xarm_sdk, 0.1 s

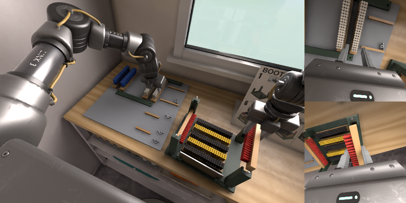R 477 -199 187, 0 0 -100, -16 -99 0, 35. L 645 227 92, 34 -1 -94, -6 -100 -1, 38. Base. Camera 122 29 631, 61 25 -76, 38 -93 0
right.set_servo_cartesian([477.0, -199.4, 187.1, 179.9, -0.1, -9.0])
right.set_gripper_position(271)
left.set_servo_cartesian([644.6, 227.3, 92.3, -179.7, -20.1, -3.3])
left.set_gripper_position(294)
base.move(0.0, 0.0, 0.0)

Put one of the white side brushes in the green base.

right.set_servo_cartesian([478.5, -199.9, 185.9, 179.9, 0.0, -9.0])
right.set_gripper_position(2)
left.set_servo_cartesian([645.7, 227.7, 88.1, -179.7, -20.1, -3.3])
